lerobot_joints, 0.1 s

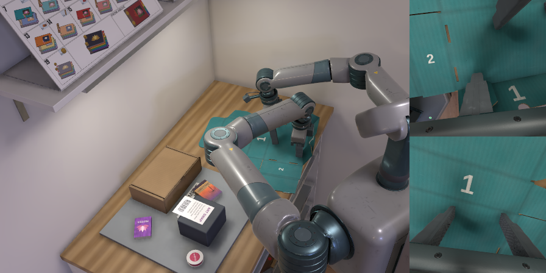R joints 93 25 -104 75 96 -87 2, 692 -198 17, -10 -13 -99, 73 -68 1, 91. L joints 86 -4 -93 87 81 -81 132, 543 -189 21, 9 -11 -99, 64 -76 14, 0. Torso joints 629. Base. Camera -317 650 1161, 67 -35 -66, -53 -84 -9
{"right_j1.pos": 93.2, "right_j2.pos": 25.0, "right_j3.pos": -104.3, "right_j4.pos": 74.7, "right_j5.pos": 95.6, "right_j6.pos": -87.4, "right_j7.pos": 1.8, "right_grip.pos": 71, "left_j1.pos": 86.5, "left_j2.pos": -4.0, "left_j3.pos": -92.8, "left_j4.pos": 87.5, "left_j5.pos": 81.1, "left_j6.pos": -81.3, "left_j7.pos": 132.3, "left_grip.pos": 0, "t1.pos": 628.6, "forward.pos": 0.0, "left.pos": 0.0, "turn_left.pos": 0.0}

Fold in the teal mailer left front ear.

{"right_j1.pos": 92.6, "right_j2.pos": 24.6, "right_j3.pos": -105.6, "right_j4.pos": 75.7, "right_j5.pos": 93.7, "right_j6.pos": -86.6, "right_j7.pos": 3.5, "right_grip.pos": 72, "left_j1.pos": 86.5, "left_j2.pos": -4.0, "left_j3.pos": -92.7, "left_j4.pos": 87.3, "left_j5.pos": 81.3, "left_j6.pos": -81.3, "left_j7.pos": 132.1, "left_grip.pos": 0, "t1.pos": 627.6, "forward.pos": 0.1, "left.pos": 0.1, "turn_left.pos": 0.0}
